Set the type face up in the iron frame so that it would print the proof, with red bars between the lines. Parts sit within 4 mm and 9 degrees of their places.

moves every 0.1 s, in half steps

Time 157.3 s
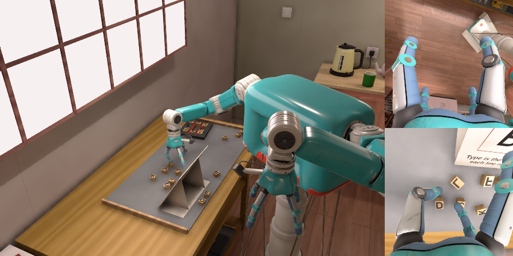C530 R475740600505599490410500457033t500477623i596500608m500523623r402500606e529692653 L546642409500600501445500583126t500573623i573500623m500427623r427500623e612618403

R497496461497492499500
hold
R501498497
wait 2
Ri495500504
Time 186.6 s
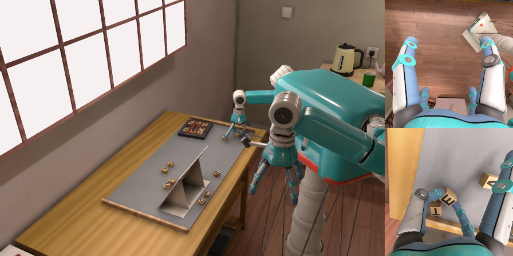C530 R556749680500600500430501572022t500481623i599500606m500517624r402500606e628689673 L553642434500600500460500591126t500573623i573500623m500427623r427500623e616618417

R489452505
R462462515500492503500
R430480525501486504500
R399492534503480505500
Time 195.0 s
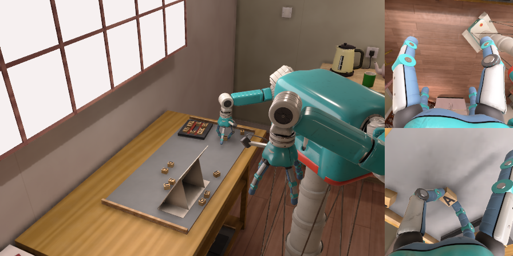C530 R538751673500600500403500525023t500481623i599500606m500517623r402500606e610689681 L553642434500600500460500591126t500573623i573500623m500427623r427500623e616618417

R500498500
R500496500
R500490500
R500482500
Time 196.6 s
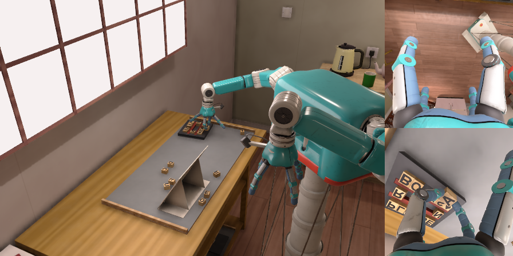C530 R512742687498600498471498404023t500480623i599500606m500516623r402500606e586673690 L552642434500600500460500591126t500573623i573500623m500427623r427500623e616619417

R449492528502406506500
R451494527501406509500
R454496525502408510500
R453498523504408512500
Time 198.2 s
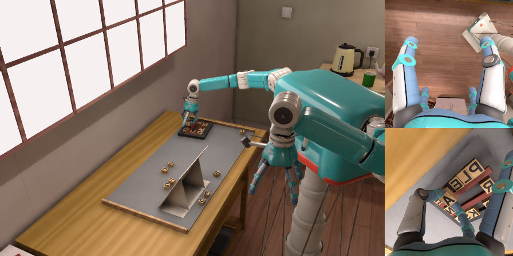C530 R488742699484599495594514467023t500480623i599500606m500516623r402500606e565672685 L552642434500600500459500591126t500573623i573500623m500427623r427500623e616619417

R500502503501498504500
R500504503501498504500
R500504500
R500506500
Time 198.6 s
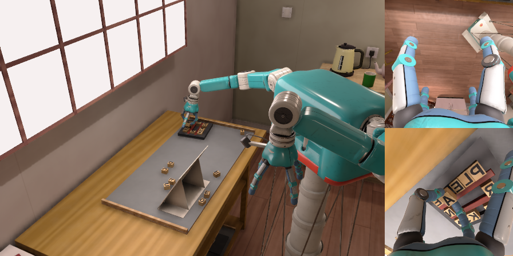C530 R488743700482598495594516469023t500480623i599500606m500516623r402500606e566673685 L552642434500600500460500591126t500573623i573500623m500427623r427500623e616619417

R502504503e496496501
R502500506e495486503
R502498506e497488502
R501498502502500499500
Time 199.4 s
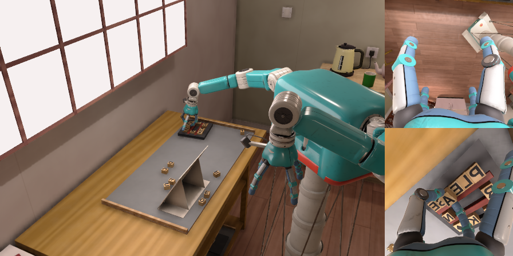C530 R488746700485599504594515470023t500480623i599500606m500516623r402500606e564671685 L552642434500600500459500591126t500573623i573500623m500427623r427500623e616618417

R502506496509500499500
R503502498502500499500
R503504500498500497500
R498504501497500492500
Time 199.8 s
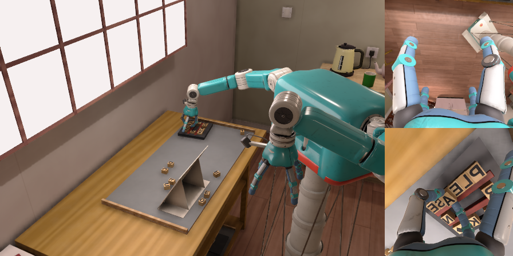C530 R488747699486599506594515470023t500480623i599500606m500516623r402500606e563672684 L553642434500600500459500591126t500573623i573500623m500427623r427500623e616618417

R497506502498500490500
R497504502495500489500
R498502501495500489500
R500500500497500492500
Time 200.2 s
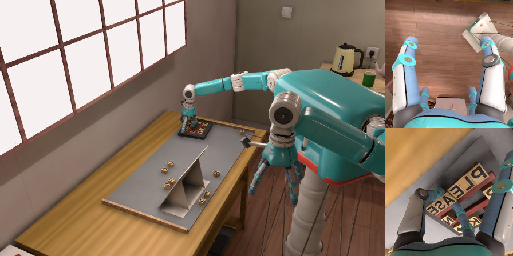C530 R487748700495600502595506470023t500480623i599500606m500516623r402500606e557673681 L552642434500600500459500591126t500573623i573500623m500427623r427500623e616618417

R500500500499500496500
R500498500
hold
hold
Rt500494500m500509499
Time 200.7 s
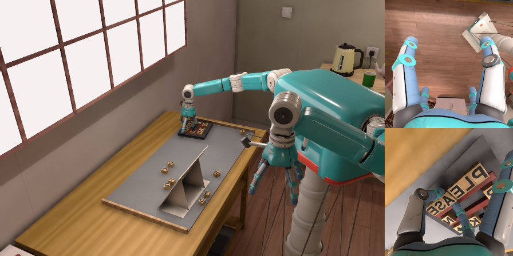C530 R487748700497600502595504470023t500480623i599500606m500516623r402500606e556674680 L552642434500600500459500591126t500573623i573500623m500427623r427500623e616618417

Rt500491500m500508499
Rt500489500m500508499
Rt500498500m500505501
Rt500504500m500501501
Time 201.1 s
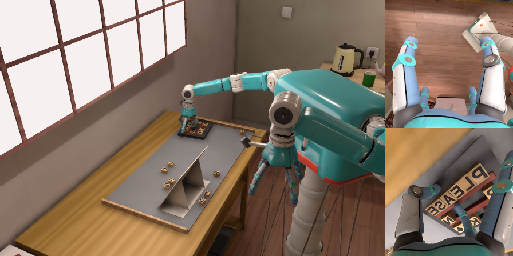C530 R487748700497600502595504470040t500471623i599500606m500524622r402500606e556674680 L552642434500600500459500591126t500573623i573500623m500427623r427500623e616618417

Rm500499501
hold
hold
Rt500501500
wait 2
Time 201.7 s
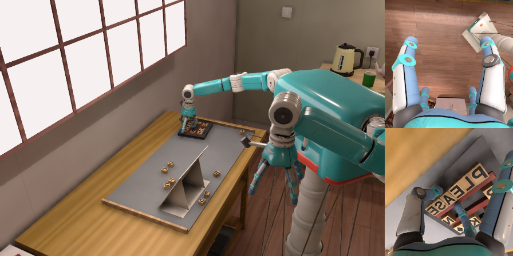C530 R487748700497600502595504470033t500477623i599500606m500524623r402500606e556674680 L552642434500600500460500591126t500573623i573500623m500427623r427500623e616618417

R500490500
R502478499
R502460499500502500500
R504448492500506500500
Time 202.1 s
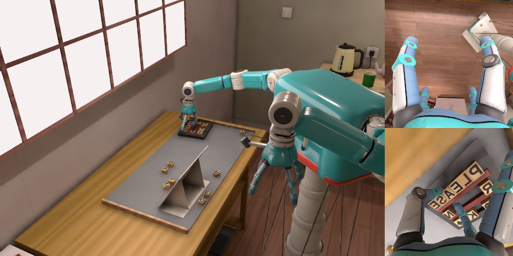C530 R487742699497600502595504469033t500477623i599500606m500523623r402500606e557671682 L552642434500600500459500591126t500573623i573500623m500427623r427500623e616618417

R513454469498526501500
R523470442498546501500
R532482417497564500500
R535486400496578501500e536504514
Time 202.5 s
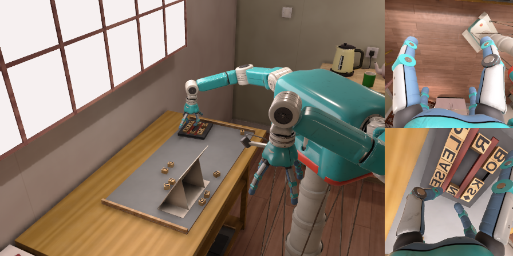C530 R492737685497600503576504435033t500477623i599500606m500523623r402500606e564666686 L552642434500600500459500591126t500573623i573500623m500427623r427500623e616618417

R537488393497584502500
R539488389497588502500
R540488386494590502500
R542488385494592502500
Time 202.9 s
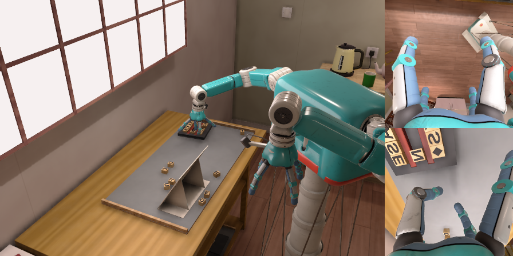C530 R501735660496600502520503402033t500477623i599500606m500523623r402500606e569670687 L552642434500600500460500591126t500573623i573500623m500427623r427500623e616618417

R542488382494594502500
R542488382494594502500e493560473
R541488381494594502500e487572460
R542488380494594502500e480578448
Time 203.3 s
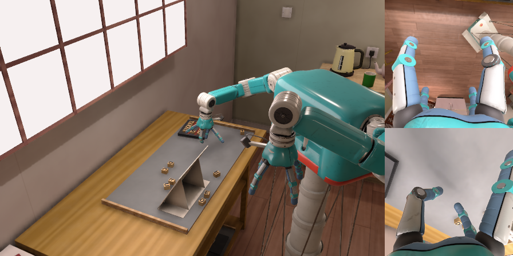C530 R510733633495600502451499413033t500477623i599500606m500523623r402500606e568682682 L552642434500600500460500591126t500573623i573500623m500427623r427500623e616618417

R543488377494596502500e473582434
R543488377494596502500e471586417
R545488376496588501500e465574412
R549492378496564501500e449538428
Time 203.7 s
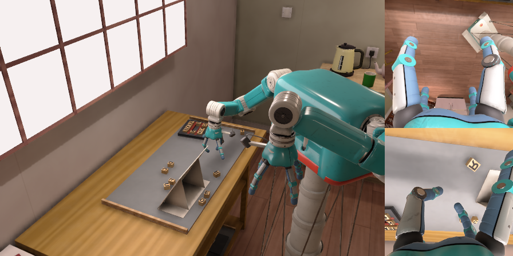C530 R520730606494600502408495462033t500477623i599500606m500523623r402500606e561700665 L552642434500600500460500591126t500573623i573500623m500427623r427500623e616618417

R552496380497536500500e433506442
R558498384499508498500e420490442
R560500384499490498500e414482431
R565502384499482498500e416480415
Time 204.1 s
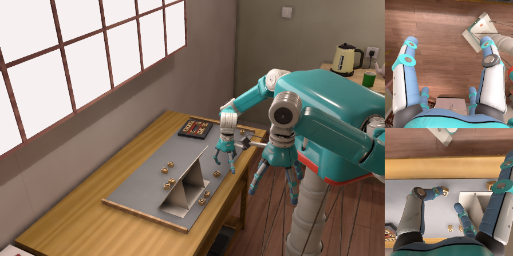C530 R532731580494600502406495465033t500477623i599500606m500523623r402500606e544699650 L552642434500600500459500591126t500573623i573500623m500427623r427500623e616619417

R565504384499478498500e420476397
R561504386502478499500e425470384
R545506397502474499500e435460390
R510510424502462499500e445446421
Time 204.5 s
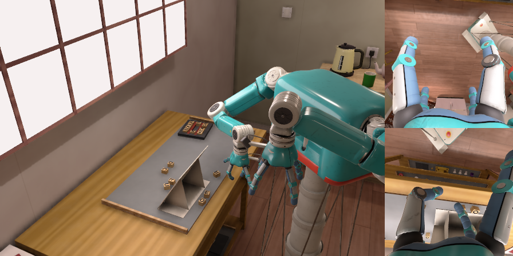C530 R543733556493600502415496447033t500477623i599500606m500523623r402500606e528692626 L552643434500600501460500591126t500573623i573500623m500427623r427500623e616618417

R468516454500450497500e455438463
R419524486502436496500e465440505
R391526508503428498500e475452527
R388524515502430499500e488470528
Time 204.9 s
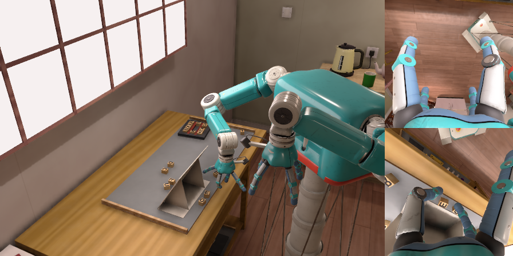C530 R524738554494600502449499414033t500477623i599500606m500523623r402500606e520680624 L552643434500600500459500591126t500573623i573500623m500427623r427500623e616619417

R407520514502442499500
R441512510501464502500
R472504505501482502500
R492500503500492500500
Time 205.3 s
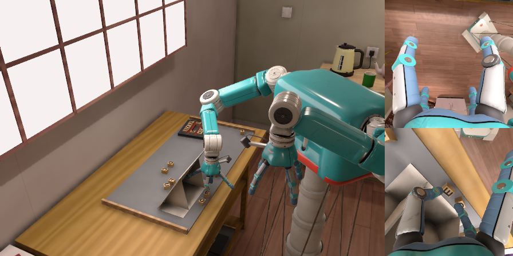C530 R513741556494600502472500404033t500477623i599500606m500523623r402500606e518676626 L552642434500600501460500591126t500573623i573500623m500427623r427500623e616618417

hold
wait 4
R503496500
hold
hold
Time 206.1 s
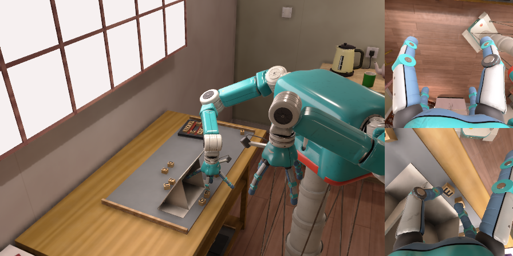C530 R513741556494600501472500404033t500477623i599500606m500523623r402500606e518676626 L552642434500600501459500591126t500573623i573500623m500427623r427500623e616618417

hold
Re507516500
Re518536502
Re524546503
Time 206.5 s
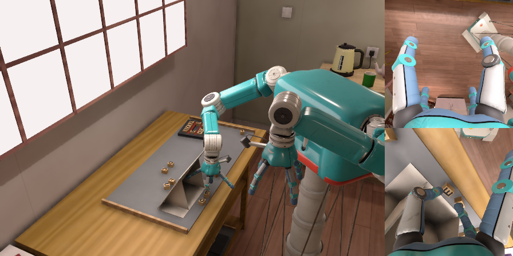C530 R513741555495600501472500404033t500477623i599500606m500523623r402500606e520680627 L552642434500600501460500591126t500573623i573500623m500427623r427500623e616618417

Re526546502
Re522538499
hold
hold
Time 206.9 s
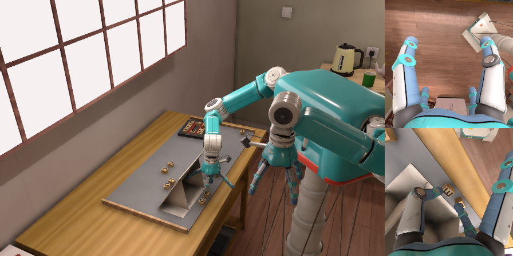C530 R513741556495600502472500404033t500477623i599500606m500523623r402500606e524687627 L552642434500600501459500591126t500573623i573500623m500427623r427500623e616619417

hold
R498504501
R494514499501498502500
R492526499
R487534499
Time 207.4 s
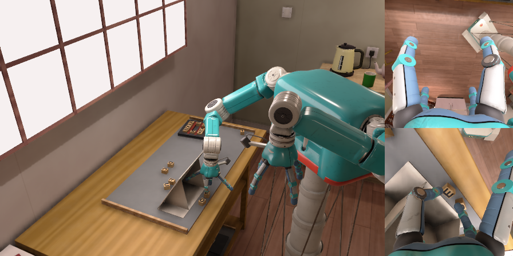C530 R512744555494600502473500404033t500477623i599500606m500523623r402500606e525688626 L552642434500600501460500591126t500573623i573500623m500427623r427500623e616619417

R493534500
R498526501500498500500
R501514502
R501506502
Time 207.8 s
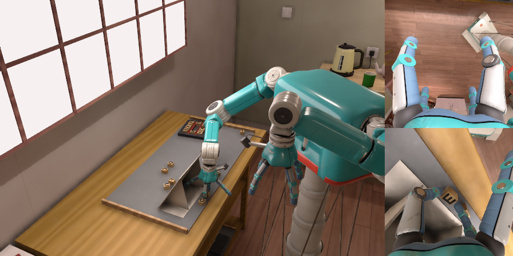C530 R510751555494600502474500404033t500477623i599500606m500523623r402500606e526690625 L552642434500600501460500591126t500573623i573500623m500427623r427500623e616619417

R502502499
hold
hold
hold
R501496502t500505500m500493501
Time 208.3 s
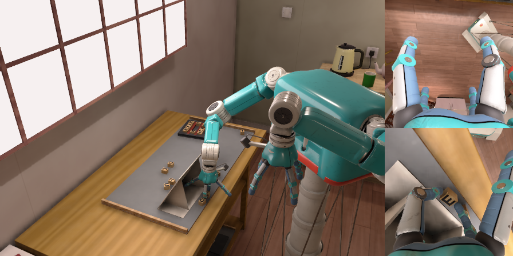C530 R510751555494600502474500404033t500477623i599500606m500523623r402500606e526690625 L552642434500600501460500591126t500573623i573500623m500427623r427500623e616619417

hold
Rm500494500
hold
Rt500502499m500496498
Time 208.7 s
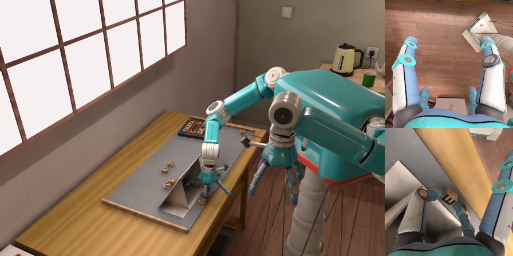C530 R510751555494600502474500404025t500481624i599500606m500519624r402500606e526690625 L552642434500600501460500591126t500573623i573500623m500427623r427500623e616619417

Rt500503499m500494498
Rt500504498m500493497
Rt500505498m500492497
Rm500491496
Rt500506498
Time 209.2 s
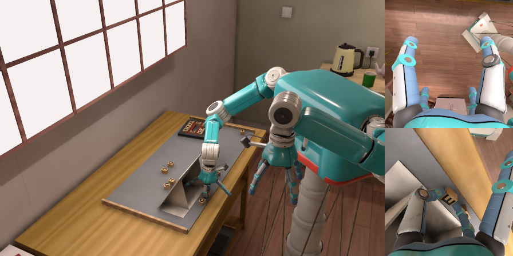C530 R510751555494600502474500404023t500481623i599500606m500517623r402500606e526690625 L552642434500600501460500591126t500573623i573500623m500427623r427500623e616619417

hold
hold
R501488502
R503478500
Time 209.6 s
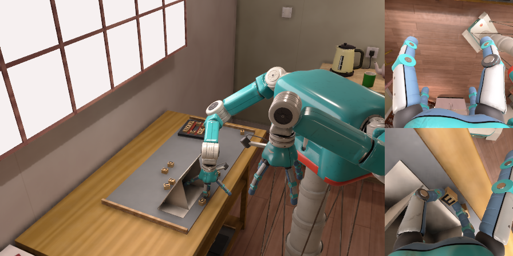C530 R510750555494600502474500404023t500481624i599500606m500517623r402500606e526690625 L552642434500600501460500591126t500573623i573500623m500427623r427500623e616619417

R504474499
R510474498500498500500
R536472492500494500500
R564470490500490500500
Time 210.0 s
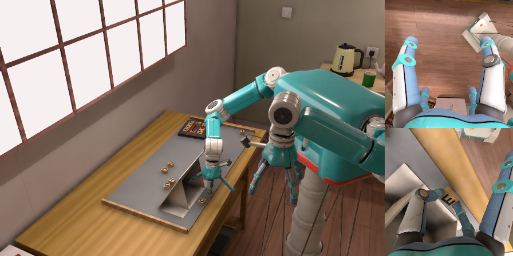C530 R516744554494600502477500403023t500481624i599500606m500517623r402500606e525689625 L552642434501600501460500591126t500573623i573500623m500427623r427500623e616619417

R588466489500488500500
R595462496
R568472530500518500500
R531484571500546500500
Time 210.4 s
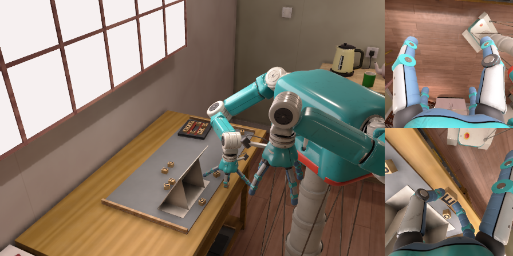C530 R532738558494600502470500405023t500481624i599500606m500517623r402500606e527691626 L552643434500600501459500591126t500573623i573500623m500427623r427500623e616619417

R498494604498570501500
R479500623497584502500
R472502630497590502500
R472502630497590502500
